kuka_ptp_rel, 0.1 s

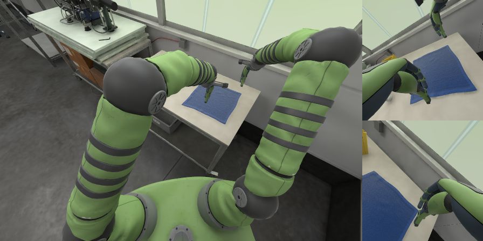R joints 1 29 -26 92 -20 20 18, 685 -504 930, -4 3 -100, 89 -45 -5, 25, tips 15 19 147, 23 58 143, 6 60 143. L joints -62 52 -24 89 -15 24 30, 565 -235 948, -4 3 -100, -89 45 5, 19, tips 15 -24 147, 23 -56 142, 6 -59 143. Torso joints 418. Camera 44 -13 1520, 56 -8 -82, -14 -99 0

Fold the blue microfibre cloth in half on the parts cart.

R: PTP_REL {A1 0.08, A2 1.69, A3 -0.95, A4 -1.01, A5 0.46, A6 -0.41, A7 1.49}
R: GRIP(11.8)
R: SET_thumb({thumb_x -0.3, thumb_y 9.4, thumb_z 0.2})
R: SET_index({index_x -1.3, index_y -4.6, index_z -1.8})
R: SET_middle({middle_x 0.0, middle_y -2.8, middle_z -0.6})
L: PTP_REL {A1 -0.55, A2 1.83, A3 0.88, A4 -1.18, A5 -0.01, A6 -0.59, A7 -0.05}
L: GRIP(22.9)
L: SET_thumb({thumb_x 0.0, thumb_y 6.0, thumb_z -0.9})
L: SET_index({index_x 0.8, index_y -5.6, index_z 1.6})
L: SET_middle({middle_x 0.3, middle_y -3.0, middle_z 0.8})
